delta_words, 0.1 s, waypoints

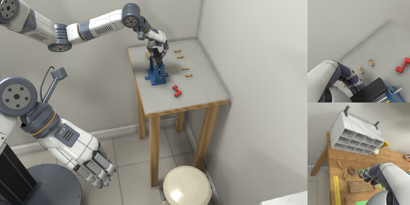R -146 548 294, 0 100 0, 92 0 -38, 96, tips 15 -12 123, 21 106 124, 4 106 125, -13 107 122, -28 104 102. L 19 753 929, -2 100 -1, -97 -2 -22, 20, tips 15 -30 124, 23 -65 125, 6 -65 125, -10 -41 59, -21 -39 54. Camera 886, 0 76 66, 100 -1 0

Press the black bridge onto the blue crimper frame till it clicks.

R away 1 L down 10 close 14t502475491i499515496m500512495r500501500l501500500
